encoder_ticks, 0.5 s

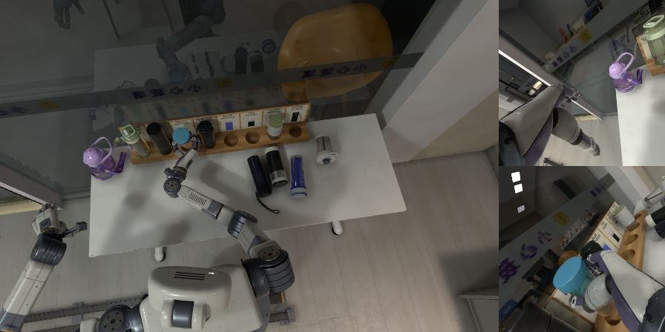R joints 35 -3 -47 65 113 78 -7, 712 -76 925, 100 3 -4, 3 -100 6, 56, tips 15 12 125, 22 82 125, 4 83 126, -12 82 122, -28 77 109. L joints 65 91 -59 132 50 -70 62, 479 400 1051, 20 10 -97, -95 -24 -22, 96, tips 15 12 123, 21 -106 124, 4 -106 125, -13 -107 122, -28 -104 102. Torso joints 689. Base. Camera 42 -138 2177, 34 -12 -93, -34 -94 0
2442,2012,1518,2788,3329,2936,1974,56,15,12,125,22,82,125,4,83,126,-12,82,122,-28,77,109,2783,3081,1381,3550,2617,1255,2751,96,15,12,123,21,-106,124,4,-106,125,-13,-107,122,-28,-104,102,689,0,0,2048

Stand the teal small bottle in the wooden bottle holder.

2465,2019,1456,2723,3357,2955,2048,41,17,49,116,21,61,123,4,71,123,-12,77,122,-28,77,109,2783,3082,1381,3551,2619,1255,2751,96,15,12,123,21,-106,124,4,-106,125,-13,-107,122,-28,-104,102,689,0,0,2048
